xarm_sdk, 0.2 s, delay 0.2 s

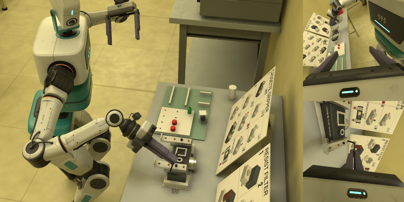R 475 -561 136, 78 -37 -50, 47 -17 86, 4. L 303 60 261, 1 -78 -63, -92 25 -32, 128. Base. Camera 368 -1552 1269, 3 76 -65, 100 -5 -2
right.set_servo_cartesian([475.2, -561.4, 135.9, 120.1, 2.4, 66.0])
right.set_gripper_position(27)
left.set_servo_cartesian([302.9, 60.0, 261.1, -153.2, -45.1, -124.8])
left.set_gripper_position(850)
base.move(0.0, 0.0, 0.0)

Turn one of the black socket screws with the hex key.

right.set_servo_cartesian([475.0, -575.5, 126.9, 119.8, 2.8, 68.9])
right.set_gripper_position(0)
left.set_servo_cartesian([303.3, 60.1, 260.7, -153.3, -45.0, -124.8])
